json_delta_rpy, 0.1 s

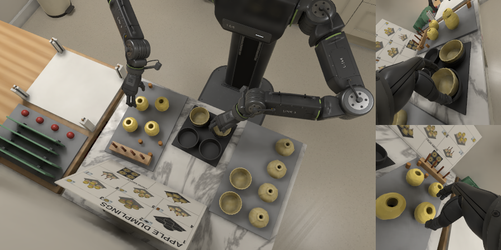R 501 -288 96, 0 0 -100, 100 0 0, 64, tips 13 1 104, 20 78 106, 5 78 105, -8 34 56, -17 32 50. L 456 56 49, 0 0 -100, -64 77 0, 68, tips 13 -1 105, 20 -81 105, 5 -82 105, -9 -35 49, -18 -34 45. Base. Camera 839 145 1017, -31 -20 -93, -44 90 -5

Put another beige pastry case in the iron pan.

{"left": {"position": {"x": 0.1, "y": -0.4, "z": -1.1}, "grip": 0.65, "index": {"index_x": 0.0, "index_y": 1.1, "index_z": -0.2}}}
